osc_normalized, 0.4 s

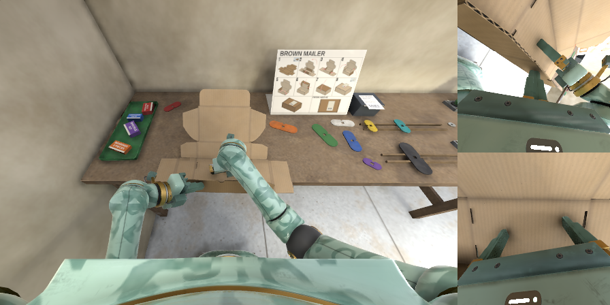R 454 6 17, 32 7 -95, 21 -98 0, 110. L 357 102 65, 43 -66 -62, 34 -52 78, 0. Base. Head 0 54. Camera 143 0 567, 58 0 -81, 0 -100 0

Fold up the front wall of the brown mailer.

[0.000, 0.000, 0.000, 0.000, 0.000, 0.000, -1.00, 0.051, -0.001, -0.028, 0.000, 0.000, 0.000, 1.00, 0.000, 0.000, 0.000, 0.000, 0.000]
